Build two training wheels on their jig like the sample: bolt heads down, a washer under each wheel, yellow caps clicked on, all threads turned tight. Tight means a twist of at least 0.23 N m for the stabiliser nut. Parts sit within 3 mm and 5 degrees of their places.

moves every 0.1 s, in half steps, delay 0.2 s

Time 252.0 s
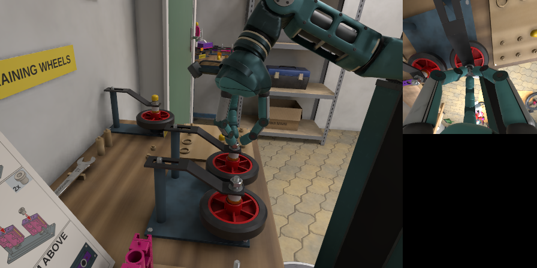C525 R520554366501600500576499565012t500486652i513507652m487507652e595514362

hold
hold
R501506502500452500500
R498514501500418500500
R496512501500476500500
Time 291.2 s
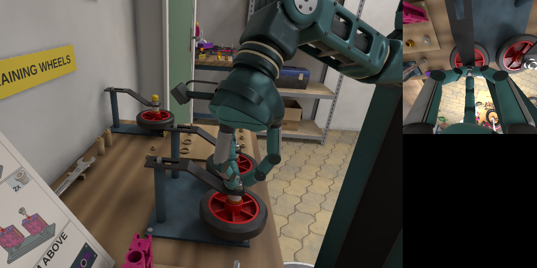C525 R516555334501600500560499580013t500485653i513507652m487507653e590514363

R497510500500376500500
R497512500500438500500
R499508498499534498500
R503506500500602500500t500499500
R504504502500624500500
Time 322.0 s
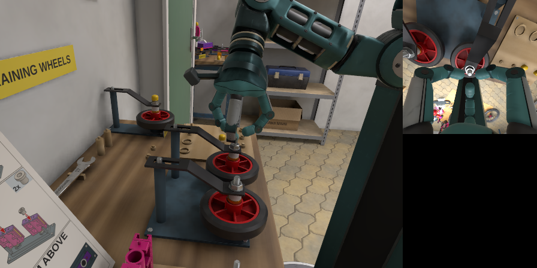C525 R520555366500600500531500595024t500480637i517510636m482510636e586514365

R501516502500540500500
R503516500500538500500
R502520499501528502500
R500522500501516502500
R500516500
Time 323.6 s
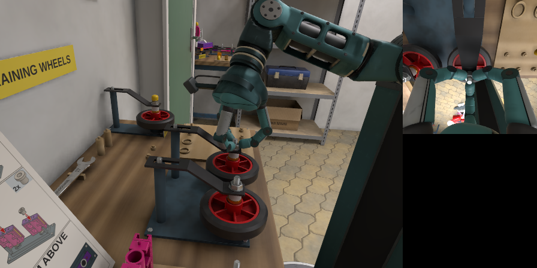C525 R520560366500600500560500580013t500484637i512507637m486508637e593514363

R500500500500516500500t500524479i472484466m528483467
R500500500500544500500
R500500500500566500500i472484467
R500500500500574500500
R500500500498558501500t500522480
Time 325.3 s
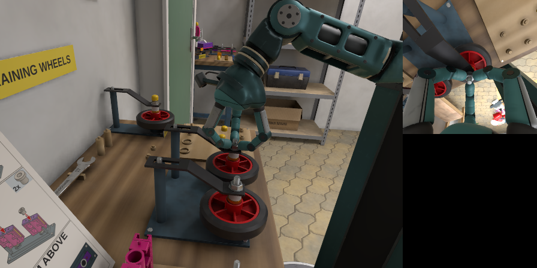C525 R520561366500600499592500538016t500483636i513508636m485509636e600513362

Rt500498501
hold
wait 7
R498500501502494499500
R500500500502462499500t500501500
R500502500500426500500
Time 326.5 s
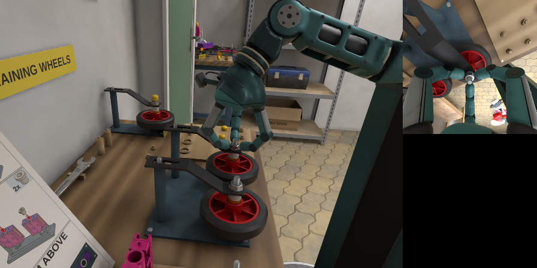C525 R520560366500600500592500539024t500479637i517510637m482510636e600513362

R498500501500408500500
R498500501500402500500
R497500500500402500500
R497500500499410498500
R500498500499442498500
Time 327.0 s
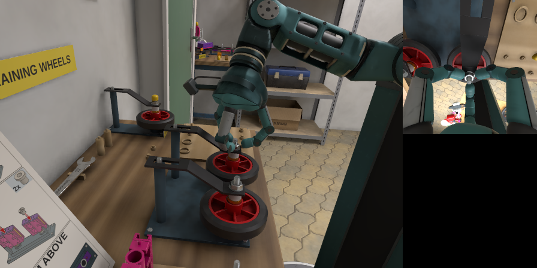C525 R520561366500600501546500589023t500480637i517510637m482510636e592514363

hold
R502500499500496500500
hold
hold
Rt500503500i497498500m502499500
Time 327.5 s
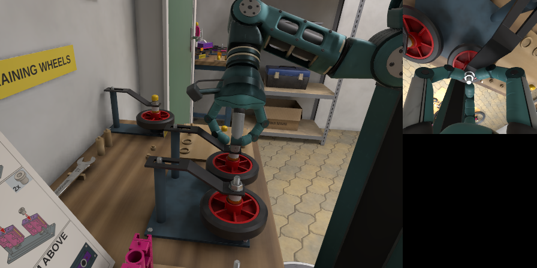C525 R519560366500600500512500599023t500480637i517510637m482510636e584514365

Rt500505500i495497500m504498500
Rm504498500
Rt500504500i495497500m504498500
Rt500499500i495497500m504498500
Ri498499500m500500499
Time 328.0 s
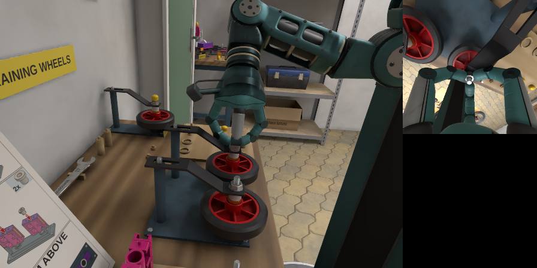C525 R519560366500600500513500599015t500484637i513508637m485508636e584514365

Rt500509493i488493489m512493490
Rt500519486i478487476m522487478
R500502500500506500500t500520485i476486474m524486477
R500502500500540500500t500518487i478487478m522487480
R501502502500576500500t500519486i477487476m524486478
R501502502500594500500t500521483i474485472m526485474
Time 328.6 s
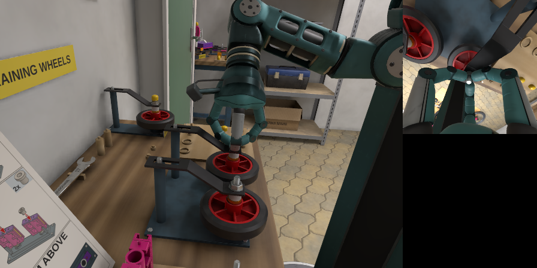C525 R519560366500600500514500599011t500485636i511506636m487508635e584514365

R500502500500598500500i474485471m526485473
R500502500500598500500t500522482i474485470m527485472
R500502500501592502500i473485469m527484471
R497502500501560502500t500522481m528484470
R497502500t500523480i472484467m528484469
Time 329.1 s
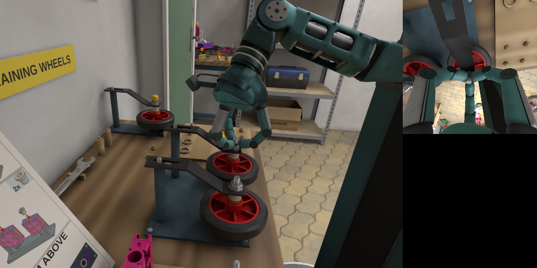C525 R520560366501600500579500561011t500485636i511506637m487508636e596514362

R497502500500506500500
Ri472484466m529484468
hold
R497500500500500500500
hold
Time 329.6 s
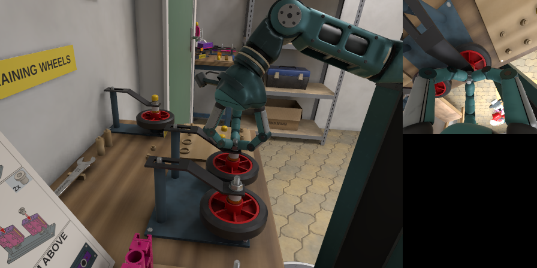C525 R520560366500600500592500539011t500485636i511506637m487508636e600513362

hold
hold
R500500500500500500500
hold
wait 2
Ri473485468m528484469
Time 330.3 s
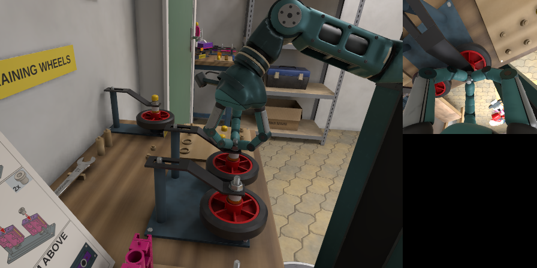C525 R520560366500600500592500540011t500485636i511506637m487508636e600513362

Rt500512492i484491487m516491488
R498502501500502500500t500499500i499500500m501500500
R498502501500504500500i501500500m499500500
Rt500498500i502501500m499501500
Rt500497500i502501500m498501500
R497502500t500496500i503502500m497502500
Rt500496500i507504499m495503500
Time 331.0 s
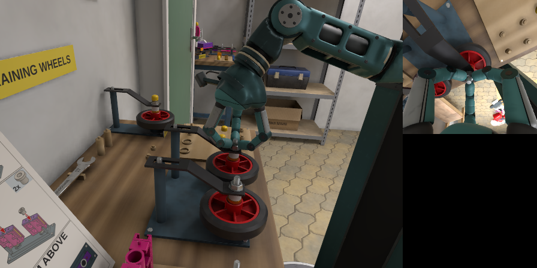C525 R520560366500600500592500538014t500484636i512507637m486508636e600513362

Rt500497501i505503500
Ri503502500m499501500
hold
Rt500499501
hold
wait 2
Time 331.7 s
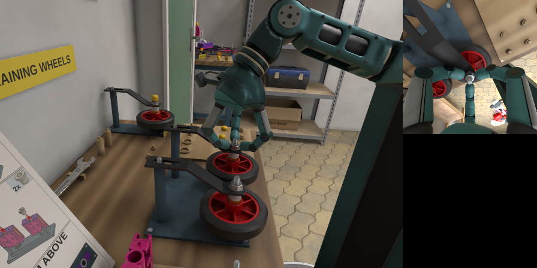C525 R519560366500600500592500538024t500479637i517510637m482510636e600513362

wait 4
R500502500499476498500
R500502500499438498500
R498500501500410500500t500501500
R498500501500402500500
R498500501500400500500
R497500500500402500500
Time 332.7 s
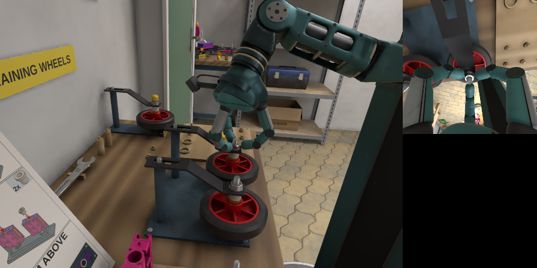C525 R520561366500600500566500575024t500480637i517510637m482510636e595514362

R499498498500426500500
R500498500499464498500
hold
hold
Rt500501500i499500500
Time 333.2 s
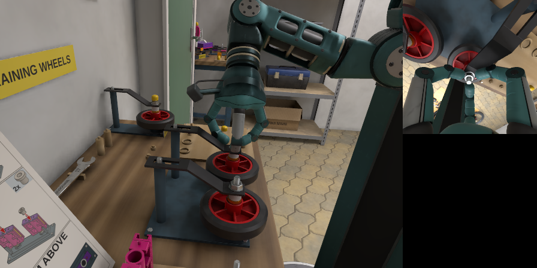C525 R519561366500600500511500599023t500480637i517510637m482510636e584514365

Rt500505500i496497500m504498501
hold
Rt500505500i496497500m504498500
Rt500499500i495497500m505497500
Rm501500500
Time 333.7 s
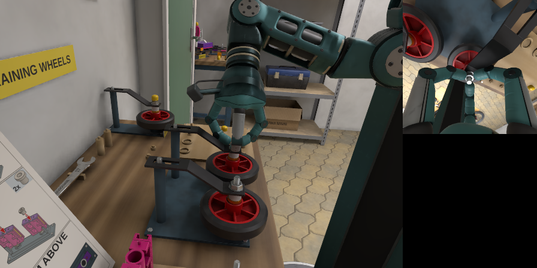C525 R520561366500600500511500599017t500484637i515508637m485509637e584514365

Rt500501499i499500499m501499499
Rt500512492i487493488m514492488
Rt500519486i479488479m522487479
R500502500500516500500t500518486i479488479m522487479
R500500500500540500500i478487479
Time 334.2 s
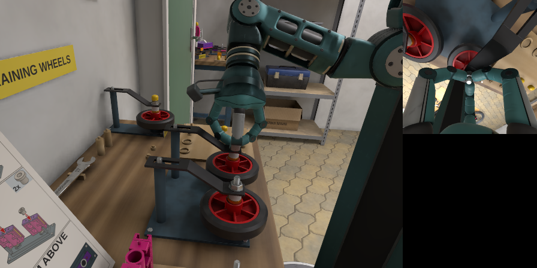C525 R519560366500600500511500599012t500485636i511506636m487507636e584514365

R500500500500560500500t500518486m523487478
R500500500500566500500t500519485i477487478m524487477
R500502500500566500500i477487477m524486476
R498502501500566500500t500520484i476487476m525486475
R498502501501550502500t500520483i476486475
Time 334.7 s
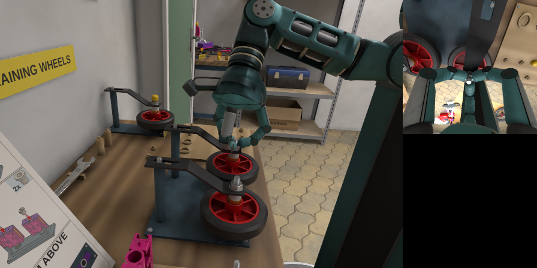C525 R520560366500600500550500586011t500485636i511506636m487507636e590514364

R498500501501524502500i475486475m526486474
R498502501500508500500t500521482i475486474m526485473
hold
R498500501500500500500t500522481i474485472m527485471
hold
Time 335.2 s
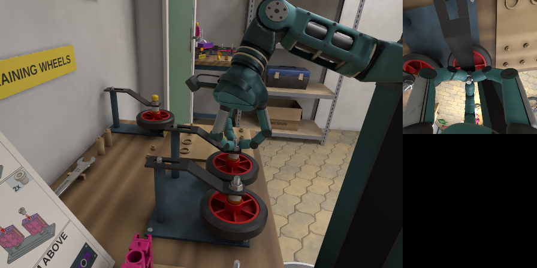C525 R520560366500600500572500570012t500485636i511506636m487508636e595514362

Rt500523480i473485471m528485470
Rm528484469
Rt500523479i473485470m529484468
R500500500500500500500i472485468m529484467
Rt500524478i472484468m529484466
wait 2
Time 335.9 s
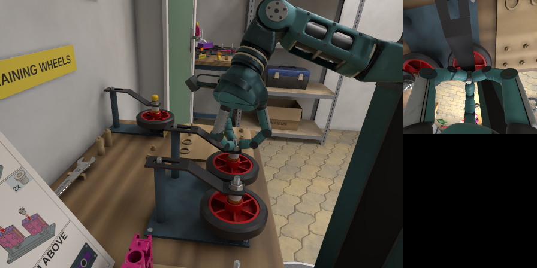C525 R520560366500600500570500571011t500485637i511506636m487507637e595514362

Rt500517487i479489481m522488480
Rt500504497i494497496m506497496
Rt500499500i501500500m499500500
Rt500498500
Rt500497500i502501500m498501500
Rt500497500i502501500m497501500
Rt500496500i505503500m495503500
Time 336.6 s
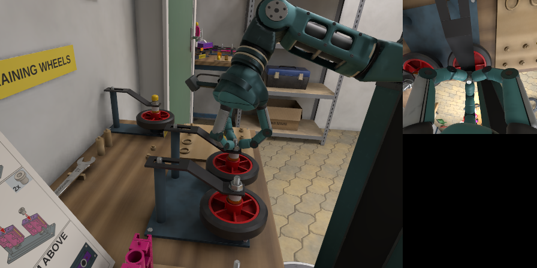C525 R520560366500600500571500571013t500484636i512507636m487508637e595514362

Rm497502500
hold
hold
hold
hold
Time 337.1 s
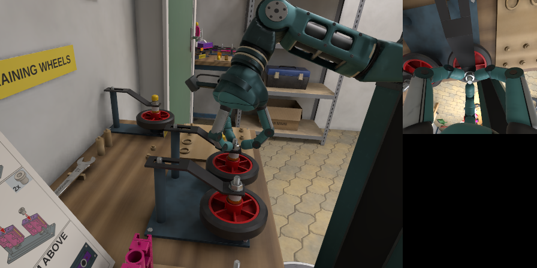C525 R520560366500600500571500571023t500480637i517510636m482510637e595514362

R498478507500504500500t500497500i503502500m497501500
R500458518
R500458545
R499476572
R498502592
R499524596
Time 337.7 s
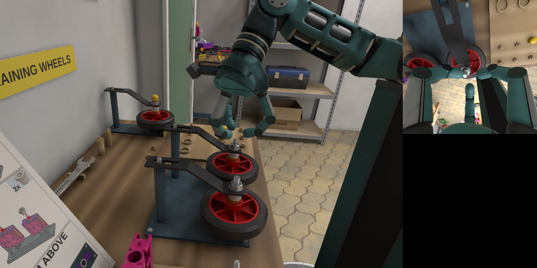C525 R520554370500600500572500569029t500477636i519511636m480511637e593514363

R501536598
R501536598
R499536599
R499538596
R500540588
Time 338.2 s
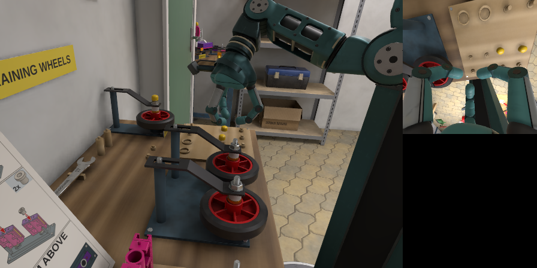C525 R519560395500600499572501569029t500477636i520511636m480512637e584514368

R499542572
R500546545
R500546518
R500528503
R502510499
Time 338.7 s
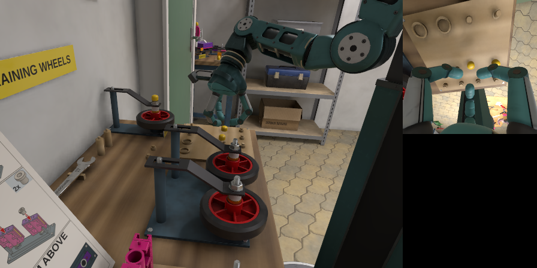C525 R519570415500600499572500569029t500477636i520511636m480512637e576511379

hold
R500500500500502500500
hold
hold
hold
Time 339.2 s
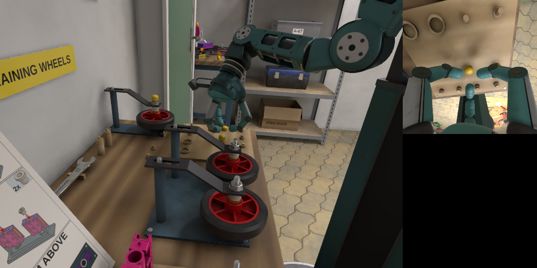C525 R519574416500600500572500569029t500477636i520511636m480512637e576511379

R499516498
R499530498
R499534498
R499528498
R500516500
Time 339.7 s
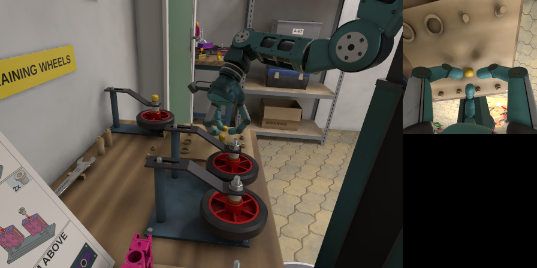C525 R519577416500600500573500569029t500477636i520511636m480512637e576511379

R502506499
hold
hold
Rt500504500i498499500m503498500
Rt500506500i496498500m505497500
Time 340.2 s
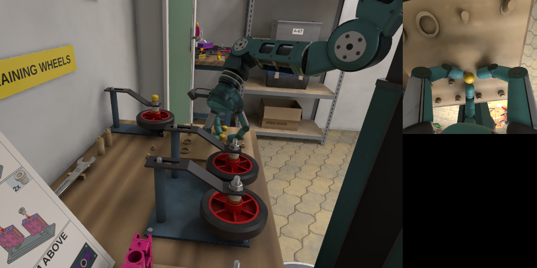C525 R519581415500600500573500569029t500477636i520511636m480512637e575511380

hold
Rt500504500i496498500m505497500
Rt500503500i496498500m505497500
Rt500503500i496498500m505497500
Rt500499500i499500500m501499499
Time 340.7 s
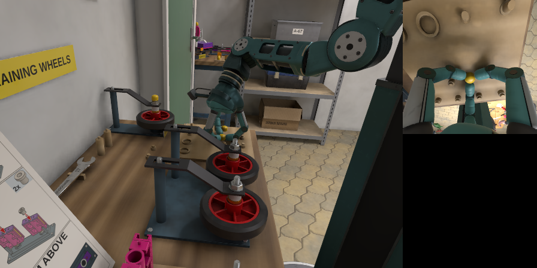C525 R519581415500600500573500569018t500483637i516509636m485509637e575511380

Rt500501498i497499498m503498497
Rt500503497i495497496m505497495
Rt500505497i493496495m507496495
R500498500
R500486500
R500472500
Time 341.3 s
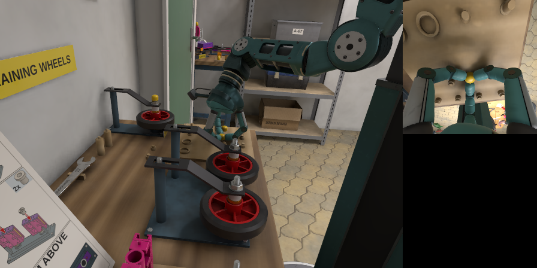C525 R519581415500600500573500569014t500484636i514508636m487507636e575511380

R500454500
R499438496
R499428477
R498426452
R498440425
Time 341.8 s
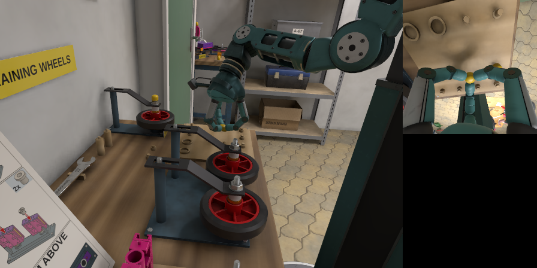C525 R519572415500600500573500569014t500484636i514508636m488507636e576511379

R496458405
R496472395
R496476392
R496478392
R496478395
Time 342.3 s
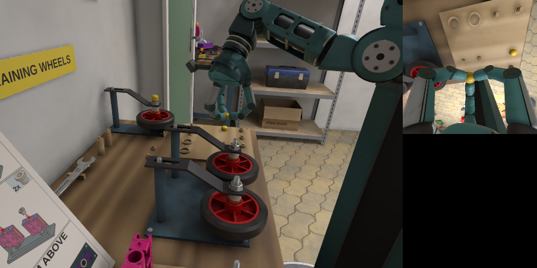C525 R518558396500600501573500569014t500484636i514508636m488507636e583513369

R496476395
R496476395
R496478395
R494478393
R494476393i495496496m505496497
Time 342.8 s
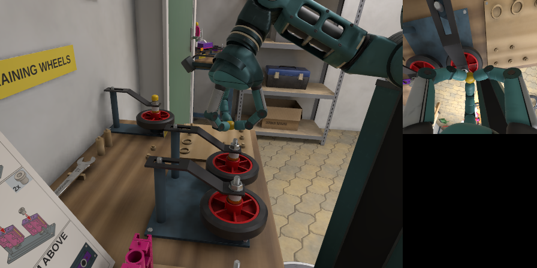C525 R517552368500600501573499569014t500484636i514508636m488507636e591514363

R496476395
R496482405
R497490418
R498510446i495496496
R499524474i495496496
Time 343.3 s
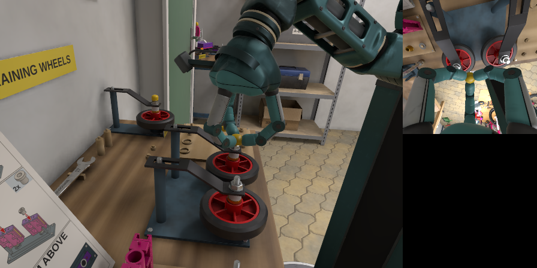C525 R516546341500600501573500569014t500484636i514508635m487507636e589514363

R500522494t500503498i496496497m504497497
Rt500502499i497497498m503497498
Ri497497498m503497498
R500500500i497497497m503497498
Ri497496497m503497498
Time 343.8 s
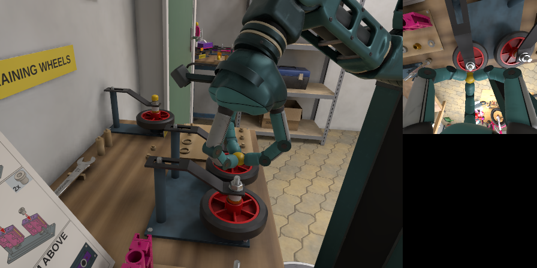C525 R516550334500600500573500569014t500484636i514508635m487507636e588514363

Ri497496497m503497498
Rt500503498i497496498m503497498
Ri497496498m503497498
Ri497496498m503497498
Ri497496498m503497498
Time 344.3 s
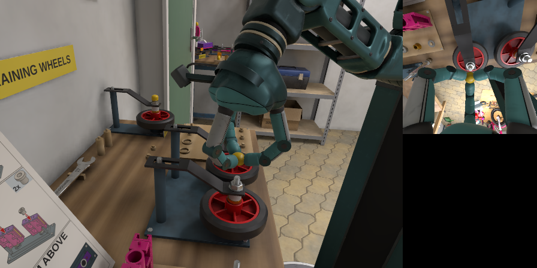C525 R516550333500600500573500569014t500484636i514508635m487507636e588514363

R500502500i497496498m503497498
R503510500i497496498m503497498
R504520502i497496497m503497497
R503526500i497496497m503497497
R500526500i497496497m503497497
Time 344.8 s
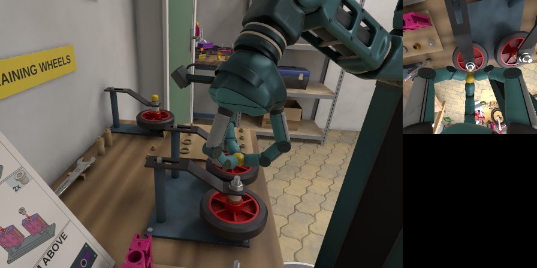C525 R516550334500600500573500569014t500484636i514508636m487507636e589514363

R502520499i497496498m503497498
R500514500i497496498m503497498
R500512500i497496498m503497498
R500510500i497496497m503497498
Ri497496497m503497498
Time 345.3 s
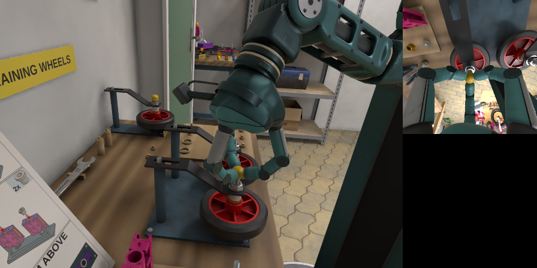C525 R516556334500600500572500569014t500484636i514508636m487507636e591514363

R500502500i497496497m503497498
Ri497496498m503497498
Ri497496498m503497498
Rt500504497i495495496m505495496
Rt500509493i488491490m512491490
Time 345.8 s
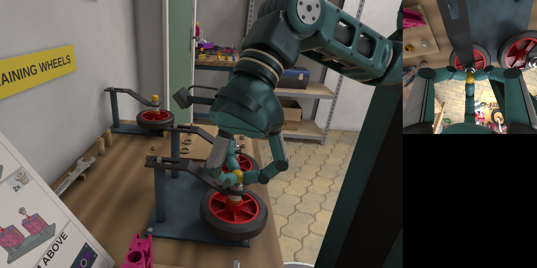C525 R516557334500600500572500569014t500484636i514508635m487507636e591514364

R500502500t500515489i481487482m520487482
R500506500t500516489i479486481m520487481
R500510500i479486481m520487481
R500510500i479486481m520486481
R500512500t500517487i478485479m522486479
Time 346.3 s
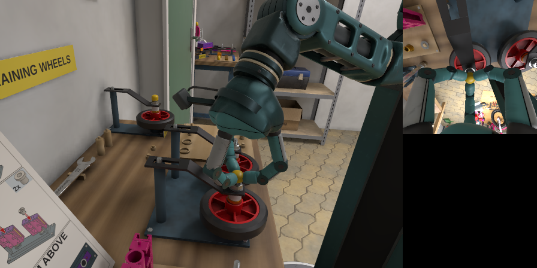C525 R516558334500600500573500569013t500485635i514508635m488507635e591514364

R500516500t500519485i476484475m524484475
R500520500t500521483i474483472m526483472
Rt500522482i473482470m527483470
Rm528484469
hold
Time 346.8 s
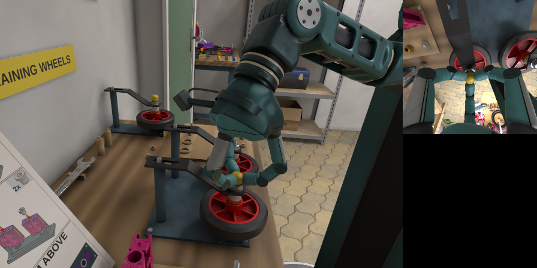C525 R516558334499600500572501569014t500485635i514508635m488507635e591514364

hold
R500512500
R500508500
R500500500
R500494500
R500494500
R500494500t500519484i474485474m526485473
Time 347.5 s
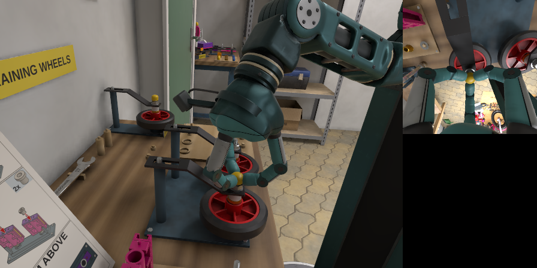C525 R516558334500600500572500569013t500485635i514508635m488507635e591514364

Rt500518486i476486477m524486476
Rt500520483i474485473m526485472
Rt500522481i472484469m528484468
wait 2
R500496500
R500494500
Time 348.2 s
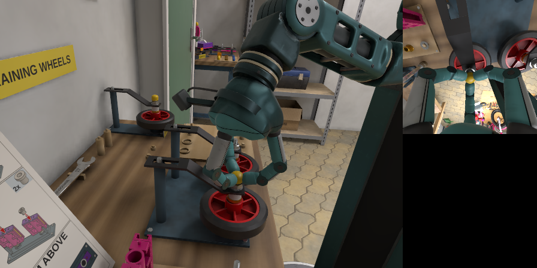C525 R516558334500600500572500569013t500485635i514508635m488507636e591514364

hold
hold
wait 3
R503504500
R503508500
R503508500
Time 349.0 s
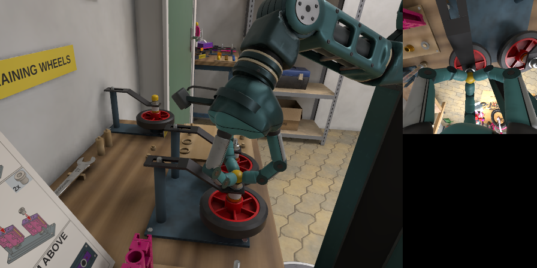C525 R516558334500600500573500569013t500485635i514508635m488507636e591514364

hold
Rt500519484i474485474m526485473
Rt500518486i476486477m524486476
Rt500515489i480488482m521488481
R500504500t500505497i492495495m508495495
Rt500499500i500500501m500500501
Ri501500500m499500500
Rt500498500i502501500m498501500
Rt500498500i502501500m498501500
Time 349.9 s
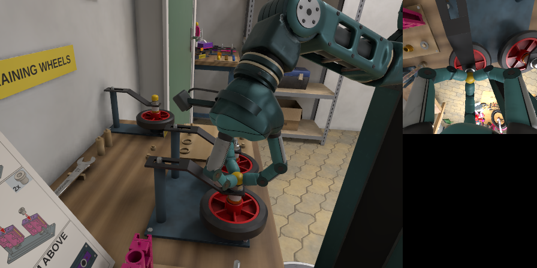C525 R516558334500600500573500569015t500484636i514508636m487507636e591514364

Rt500494500i505503500m494503500
Rt500494500i506503500m493504500
Rt500496501i503502501m495503500
hold
hold
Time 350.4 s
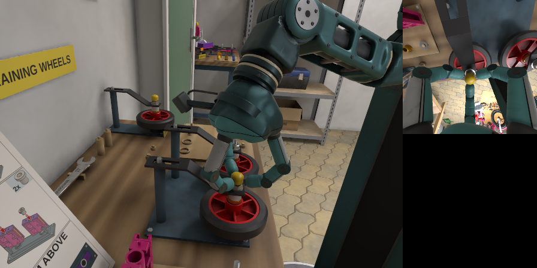C525 R516559334500600500573500569026t500478636i519511636m482510636e591514364

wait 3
R500494500
R500476500
R500460506
R502460536
R504472571
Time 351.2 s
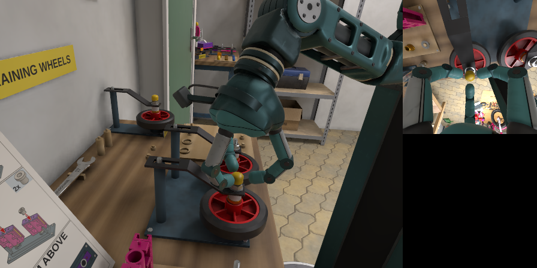C525 R517557334500600500573500569029t500477637i520511637m480512636e591514364

R506490598500502500500
R507504611
R508510615502502499500
R508510615502502499500
R507510614
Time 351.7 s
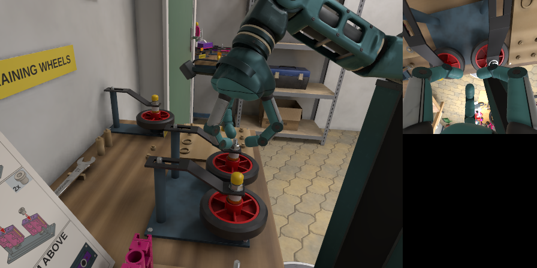C525 R518552355500600499573501568029t500477637i520511637m480512636e593514363

R507510614502502499500
R507510614502504499500
R506510617
R506510617503502500500
R506510617503502500500
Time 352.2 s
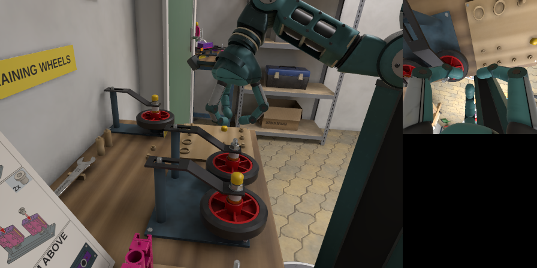C525 R519554382500600499574501567029t500477637i520511637m480512636e589514364

R507510614502502499500
R507512614502502499500
R507516614502504499500
R507524608
R506546583
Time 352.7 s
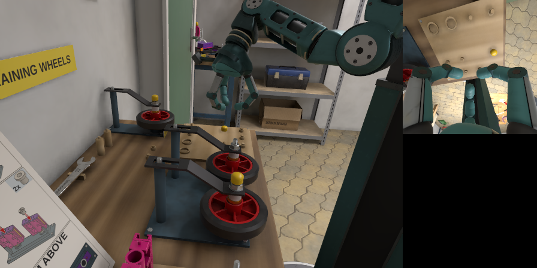C525 R521557412500600499576501565029t500477637i520511637m480512636e578512376

R504568553503502500500
R503572524
R502560506
R502534499
R500512497
